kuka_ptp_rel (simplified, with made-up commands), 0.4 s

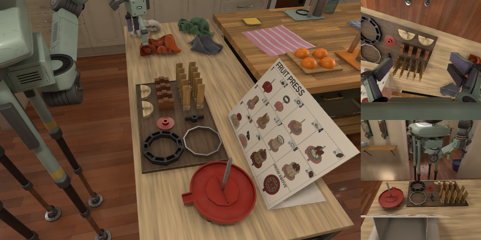R joints -74 117 48 109 47 114 125, 539 46 296, 0 0 -100, 0 100 0, 120. Torso joints 618. Base. Camera 309 -771 702, 31 63 -71, 90 -44 0

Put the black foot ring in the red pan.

PTP_REL {A1 -0.05, A2 0.01, A3 -0.09, A4 0.04, A5 -0.05, A6 0.01, A7 -0.03}
GRIP(120.0)
SET_base({forward 15.2, left -45.8, turn_left -0.73})
